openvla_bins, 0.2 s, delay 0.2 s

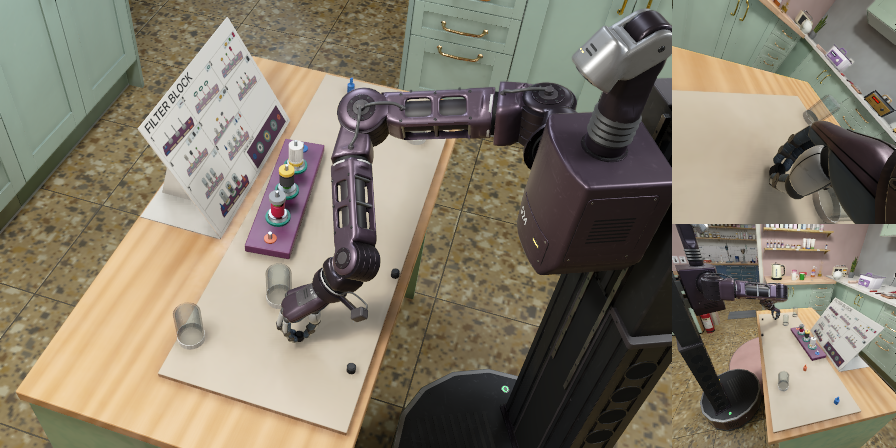R -65 200 1347, -4 67 74, -98 10 -15, 10, tips 13 28 104, 20 51 105, 5 51 105, -8 34 52, -17 33 47. Base. Camera 1168, 4 -68 -74

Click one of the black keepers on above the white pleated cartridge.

123 93 121 128 130 128 0 128 129 128 128 128 128 128 128 128 128 128 127 128 128 127 128 128 128
